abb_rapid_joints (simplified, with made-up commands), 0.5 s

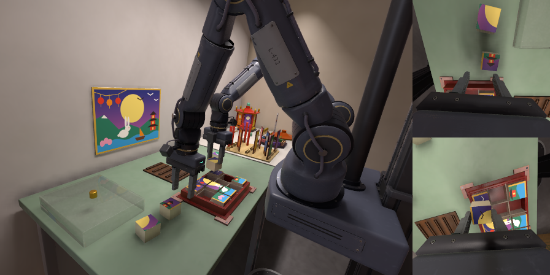R joints -24 55 16 97 -41 50 -16, 408 56 106, 0 -1 -100, -99 13 0, 45. L joints 16 30 2 121 -46 32 -65, 370 289 81, -1 3 -100, 100 -2 -1, 53. Torso joints 542. Base. Camera 27 704 404, 53 -80 -27, -81 -58 10
T_ROB_R: MoveAbsJ [-23.8,55.2,16.2,96.8,-40.7,49.7,-15.7], v10, fine, tool0;
T_ROB_R: g_MoveTo 45.4;
T_ROB_L: MoveAbsJ [15.9,29.8,2.2,121.3,-45.8,32.0,-64.8], v10, fine, tool0;
T_ROB_L: g_MoveTo 53.4;
Set_torso [542.0];
Set_base [0.0,0.0,0.0];

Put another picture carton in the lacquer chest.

T_ROB_R: MoveAbsJ [-26.3,59.5,18.7,93.0,-42.3,51.1,-22.1], v80, fine, tool0;
T_ROB_R: g_MoveTo 42.9;
T_ROB_L: MoveAbsJ [22.7,31.5,5.3,115.1,-41.6,34.1,-75.9], v80, fine, tool0;
